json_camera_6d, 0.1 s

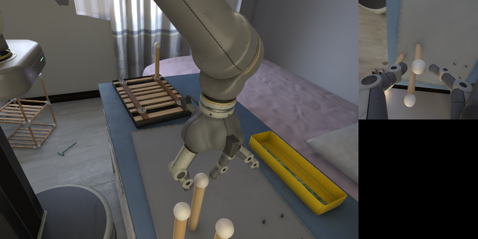R 50 124 476, -7 82 57, 88 -21 42, 46, tips 0 -36 176, 30 125 156, 0 33 178, -30 124 157. Base. Camera 1366, 7 -82 -57
{"arm": {"position": [0.050, 0.124, 0.476], "rotation": [-0.464, -0.538, 0.704, 0.883, -0.214, 0.418], "gripper": 0.046, "thumb": [0.000, -0.036, 0.176], "index": [0.030, 0.125, 0.156], "middle": [0.000, 0.033, 0.178], "ring": [-0.030, 0.124, 0.157]}, "base": [0.000, 0.000, 0.000]}

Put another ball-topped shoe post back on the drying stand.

{"arm": {"position": [0.050, 0.130, 0.481], "rotation": [-0.464, -0.537, 0.705, 0.883, -0.216, 0.417], "gripper": 0.037, "thumb": [0.000, -0.031, 0.176], "index": [0.030, 0.126, 0.157], "middle": [0.000, 0.028, 0.178], "ring": [-0.030, 0.125, 0.157]}, "base": [0.000, 0.000, 0.000]}
